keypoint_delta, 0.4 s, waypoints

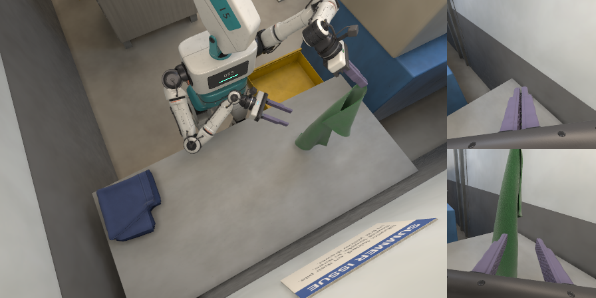R 268 1027 513, 93 17 -32, -33 0 -94, 59. L 468 753 508, 77 55 -32, -21 -26 -94, 3. Base. Camera 2154, -2 94 33, 100 2 0

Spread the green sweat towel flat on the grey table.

R499500500 L499499500501501504499499495 B500500500
